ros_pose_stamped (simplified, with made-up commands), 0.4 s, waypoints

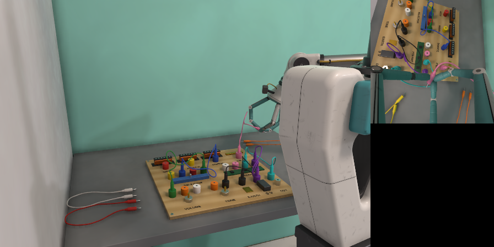R 555 -258 126, 21 38 -90, 86 -50 -1, 6, tips 0 -11 165, 6 6 165, -5 7 165. Base. Camera -262 416 516, 86 -40 -31, -43 -90 -1
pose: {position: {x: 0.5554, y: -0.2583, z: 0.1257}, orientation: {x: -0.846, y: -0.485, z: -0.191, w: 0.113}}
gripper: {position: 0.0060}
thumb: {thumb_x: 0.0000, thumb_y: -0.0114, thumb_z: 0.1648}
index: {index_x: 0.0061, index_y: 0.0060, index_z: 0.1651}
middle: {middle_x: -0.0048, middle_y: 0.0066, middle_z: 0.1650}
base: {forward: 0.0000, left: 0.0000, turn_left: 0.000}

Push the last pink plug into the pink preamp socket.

pose: {position: {x: 0.5649, y: -0.1550, z: 0.1173}, orientation: {x: -0.724, y: -0.581, z: -0.287, w: 0.236}}
gripper: {position: 0.0000}
thumb: {thumb_x: 0.0000, thumb_y: 0.0006, thumb_z: 0.1588}
index: {index_x: -0.0089, index_y: -0.0040, index_z: 0.1541}
middle: {middle_x: 0.0072, middle_y: -0.0050, middle_z: 0.1552}
base: {forward: 0.0000, left: -0.0002, turn_left: 0.000}
